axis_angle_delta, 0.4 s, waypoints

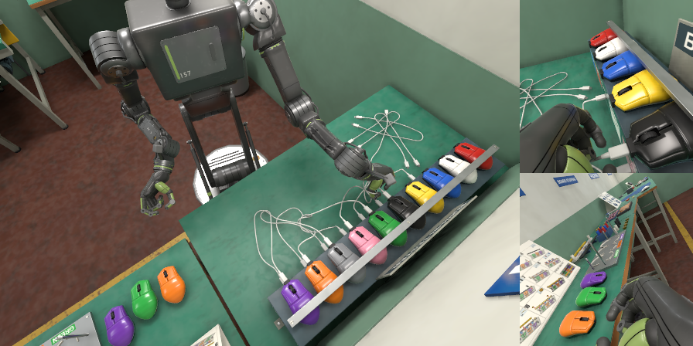R 409 -260 105, 92 16 -35, 17 -99 -1, 10, tips 17 29 107, 18 65 108, 6 43 74, -10 40 66, -22 39 59. L 600 413 96, 44 11 -89, 32 -95 4, 10, tips 17 -29 107, 17 -65 107, 7 -43 73, -10 -41 65, -21 -39 58. Base. Camera 790 -31 855, -47 13 -87, 35 94 -5

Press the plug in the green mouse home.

right position: 0.0 0.0 0.0; gripper: 1.0; thumb: 0.0 -0.1 -0.1; index: 0.0 0.0 0.0; middle: 0.0 0.0 0.0; ring: 0.0 0.0 0.0; little: 0.0 0.0 0.0
left position: -0.3 -0.1 0.8; rotation: 0.91 0.41 0.02 1.2; gripper: 1.1; thumb: 0.0 0.2 -0.1; index: 0.0 -0.2 0.0; middle: 0.0 0.0 0.1; ring: 0.0 0.0 0.1; little: 0.0 0.0 0.2
base: 0.0 0.0 0.0
